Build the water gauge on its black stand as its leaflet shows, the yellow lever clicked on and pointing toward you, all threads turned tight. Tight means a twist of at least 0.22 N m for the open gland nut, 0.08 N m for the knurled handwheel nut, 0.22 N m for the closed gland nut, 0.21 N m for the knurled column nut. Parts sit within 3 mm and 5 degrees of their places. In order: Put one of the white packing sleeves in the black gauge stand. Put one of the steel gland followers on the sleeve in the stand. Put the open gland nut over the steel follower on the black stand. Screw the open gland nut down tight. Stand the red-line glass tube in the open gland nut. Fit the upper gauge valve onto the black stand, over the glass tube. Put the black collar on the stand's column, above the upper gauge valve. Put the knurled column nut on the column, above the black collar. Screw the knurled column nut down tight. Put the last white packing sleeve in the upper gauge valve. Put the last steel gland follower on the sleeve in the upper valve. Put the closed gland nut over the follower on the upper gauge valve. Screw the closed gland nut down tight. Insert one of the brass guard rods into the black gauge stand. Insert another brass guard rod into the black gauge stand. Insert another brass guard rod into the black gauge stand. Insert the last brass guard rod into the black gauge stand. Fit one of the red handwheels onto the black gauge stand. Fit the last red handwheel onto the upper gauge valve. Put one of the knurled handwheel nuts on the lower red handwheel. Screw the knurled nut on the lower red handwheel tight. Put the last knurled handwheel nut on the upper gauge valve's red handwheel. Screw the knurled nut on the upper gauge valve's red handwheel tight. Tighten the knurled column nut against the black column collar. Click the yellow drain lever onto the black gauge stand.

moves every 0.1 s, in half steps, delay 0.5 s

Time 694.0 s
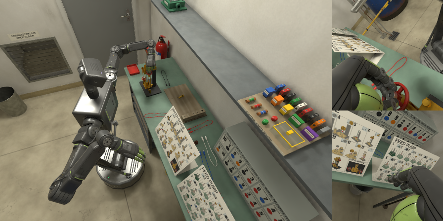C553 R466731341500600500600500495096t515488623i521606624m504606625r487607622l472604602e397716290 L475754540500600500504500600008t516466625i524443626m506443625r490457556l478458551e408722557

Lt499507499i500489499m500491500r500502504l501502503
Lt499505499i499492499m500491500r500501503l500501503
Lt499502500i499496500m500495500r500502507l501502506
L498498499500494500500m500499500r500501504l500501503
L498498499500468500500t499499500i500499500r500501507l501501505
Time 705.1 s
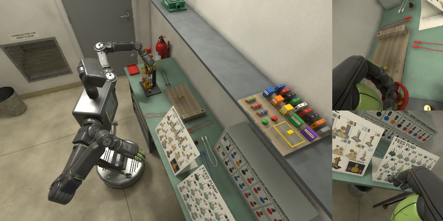C553 R466731341500600500600500495096t515488623i521606624m504606625r487607622l472604602e397716290 L474754540500600500415500553008t515466624i524443625m506442624r490458556l478458551e382713552

hold
L501500498500508500500
L501500498500516500500
L501500498500520500500
L503500499499520502500
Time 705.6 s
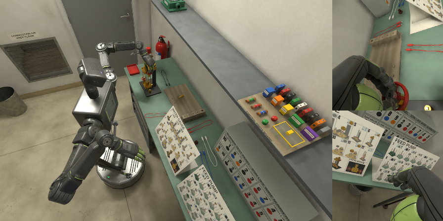C553 R466731341500600500600500495096t515488623i521606624m504606625r487607622l472604602e397716290 L474754540500600500421500562008t515466624i524443625m506442624r490458556l478458551e383714552

L501500498499518502500
L501500498500518500500
L502500496500512500500
Lt495475489i497515494m500507497
L501498498
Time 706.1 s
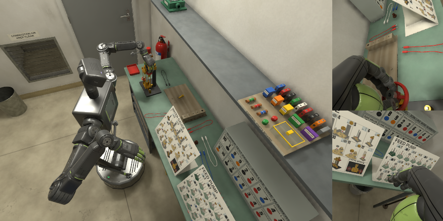C553 R466731341500600500600500495096t515488623i521606624m504606625r487607622l472604602e397716290 L474754540501600500428500570008t516466624i524443625m506443624r490458556l478458551e386716554

hold
Lt495481493i497511496m500506498
Lt498494498i498503499m500502499
Lt500501500i499499500m500499500
Lt500504500i500497500m500497500
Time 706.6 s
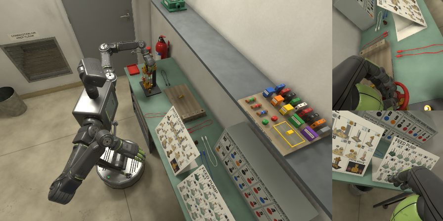C553 R466731341500600499600500495096t515488623i521606624m504606625r487607622l472604602e397716290 L474754540500600500436500576007t517466624i525443625m506443624r490458556l478458551e388716554

Lt500505500i500495500m500494500
Lt498507500i500491500m501491501r500500503l500502504
Lt498505500i499493500m501490501r500501504l500501503
Lt498502500m501495501r500502507l501502506
Li499499500m500499500r500501504
Lt499500500r500499504l500500503
Lm500501500r500500502l500500502
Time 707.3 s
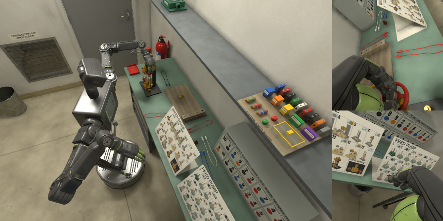C553 R466731341500600500600500495096t515488623i521606624m504606625r487607622l472604602e397716290 L475754540500600500436500577016t518470624i525439625m505439624r490458556l478458551e388716554

Lr500500502l500500502
Ll501501502
L501500498500496500500r500501501
L501498498500476500500r500501501
L501498498500452500500
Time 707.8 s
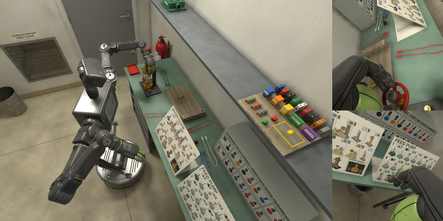C553 R466731341500600499600500495096t515488623i521606624m504606625r487607622l472604602e397716290 L474754540500600500436500577025t515473624i524434625m506433625r490459564l478460558e388716554

L500498500502442501500
L500498500502444501500
L501498498501466498500
hold
L500500500500498500500
hold
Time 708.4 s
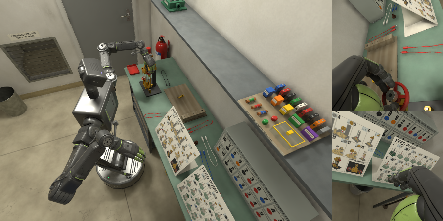C553 R466731341500600499600500495096t515488623i521606624m504606625r487607622l472604602e397716290 L475754540500600500419500559024t515473624i524434625m506433625r490460566l479461559e382713552

hold
hold
L501498498t500496500i500505500m500505500
hold
Lt500496500i500505500m500505500
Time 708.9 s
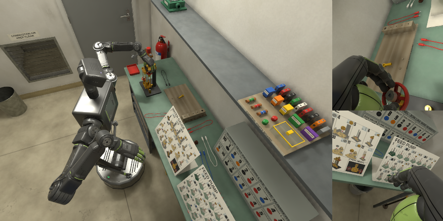C553 R466731341500600499600500495096t515488623i521606624m504606625r487607622l472604602e397716290 L475754540500600500409500541024t515473624i524434625m506433625r490460566l479461559e379711550

Lt500496500i500505500m500505500
Lt500496500i500505500m500505500
Lt500501500i500506500m500505500
Lt500499499i500502499m500501499
Lt501489497i499505498m500504498r500500499l500500499
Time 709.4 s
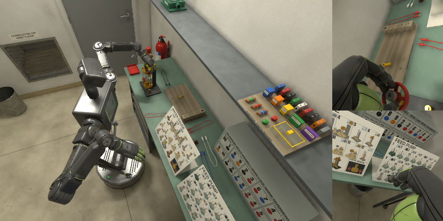C553 R466731341500600500600500495096t515488623i521606624m504606625r487607622l472604602e397716290 L475754540500600500409500541017t515470624i524438625m506438625r490460566l479461559e379711550

Lt502478493i498508497m499508496r500500497l501500497
Lt503473490i497511496m499511495
Li497512495r500500497
Li497514494m500512494r500500497l501500497
Li498515494
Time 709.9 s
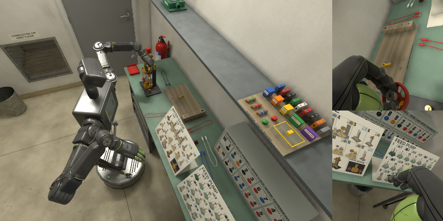C553 R466731341500600500600500495096t515488623i521606624m504606625r487607622l472604602e397716290 L475754540500600500409500541012t515469624i524442626m506442625r490460566l479461559e379711550

Lm500511495r500500497
Li497514495r500499497l500500498
hold
hold
Lr500499498l500499499
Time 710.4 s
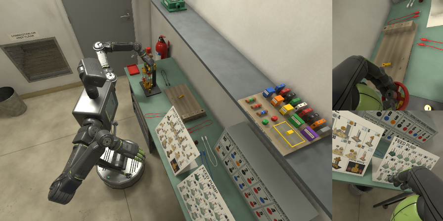C553 R466731341500600500600500495096t515488623i521606624m504606625r487607622l472604602e397716290 L475754540500600500409500541008t515466624i523442625m506443625r490460561l479461555e379711550

hold
L501498498500506500500
L501498498500510500500
L500498500500512500500r500499499l500499499
L501498498500512500500
L501498498500512500500
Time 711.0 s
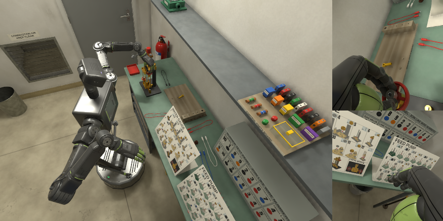C553 R466731341500600500600500495096t515488623i521606624m504606625r487607622l472604602e397716290 L475754540500600500409500541008t515466624i524442626m506443625r490459557l479460552e379711550

L501498498499514502500
L501498498499514502500
L501498498500512500500
L499498497500512500500
L499498497500512500500t499476491i498515494r499499499l500499500
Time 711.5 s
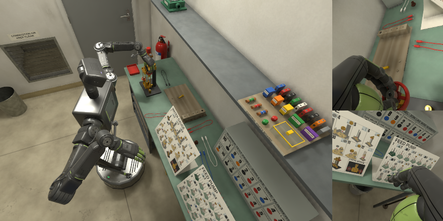C553 R466731341500600499600500495096t515488623i521606624m504606625r487607622l472604602e397716290 L475754540501600500414500550008t516466624i523441626m506443625r490458556l478459551e381713551

L501498498500512500500
L499498497502512501500
L499498497502514501500
L501498498500512500500
L501498498500508500500t497476490m500508496
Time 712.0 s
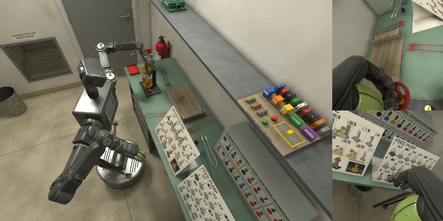C553 R466731341500600499600500495096t515488623i521606624m504606625r487607622l472604602e397716290 L475754540500600500420500560008t518466624i524441626m506444625r490458556l478459551e383714552

hold
hold
hold
hold
L500498496
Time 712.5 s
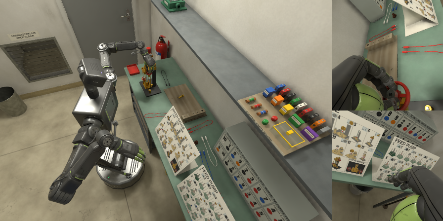C553 R466731341500600500600500495096t515488623i521606624m504606625r487607622l472604602e397716290 L475754540500600500427500568008t518466624i525442626m506445624r490457556l478458551e386715553

Lt495476490i496515494m499507497
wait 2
Lt497488496i498508497m500504498
Lt501500500i501500500m501500500
Lt501502500i500498500m501498500
Lt501504500i500496500m501496500
Lt499507500i500491500m500491500r500501502l500501501
Lt497507500i499493500m500490500r501503503l500500503
Lt497503500m500493500r500502506l500501503
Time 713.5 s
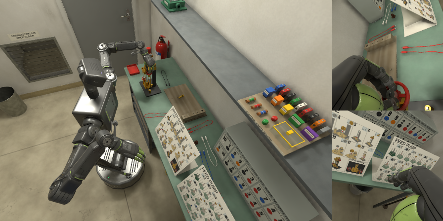C553 R466731341500600499600500495096t515488623i521606624m504606625r487607622l472604602e397716290 L475754540500600500427500568009t518467624i525441626m505444625r490457556l478458551e386715553

Li499499500r500501504l501502506
L501496498t498499500m500500501r500500503
L501490498t499499500r500500502l501500503
L500480500m500501500r500500502l500500502
L500474500r500500502
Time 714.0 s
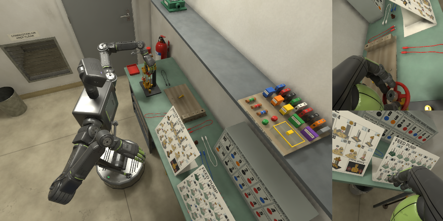C553 R466731341500600500600500495096t515488623i521606624m504606625r487607622l472604602e397716290 L475754540500600500427500568025t516474624i524434626m506433625r490460559l478459553e386715553

L501474498r500500502
L501480498r500500502l501500501
L501488498r500500502
hold
hold
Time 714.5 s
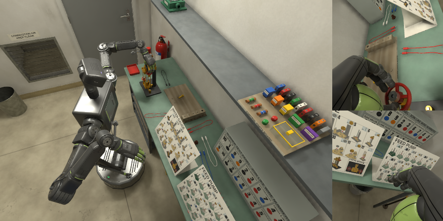C553 R466731341500600500600500495096t515488623i521606624m504606625r487607622l472604602e397716290 L475751540500600500427500568024t515473624i524433626m506434625r490460563l478460558e386715553

L500498500
hold
L501494503500496500500t500505500i500495500m500494500
L504490509500488500500
L508482520500478500500
L511476528500472500500t500502500
L512476530500468500500
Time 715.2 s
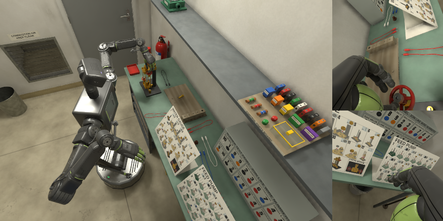C553 R466731341500600500600500495096t515488623i521606624m504606625r487607622l472604602e397716290 L475748540500600500427500568024t515473624i524433626m506434625r490460566l479460559e387715554

L512480530500466500500
L512488530500466500500
L511500532502466501500
L511510532503466499500
L512514530501466498500
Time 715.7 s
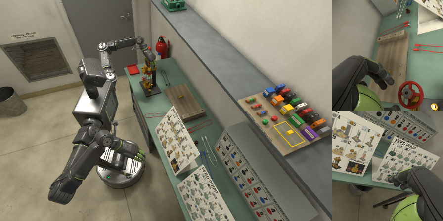C553 R466731341500600500600500495096t515488623i521606624m504606625r487607622l472604602e397716290 L477743546500600500414500552034t515478624i524429626m506428625r490460566l479460559e386713553

L512516530500466500500
L513516531500466500500
L513516531502466501500
L512516530503466499500
L510514525501470498500
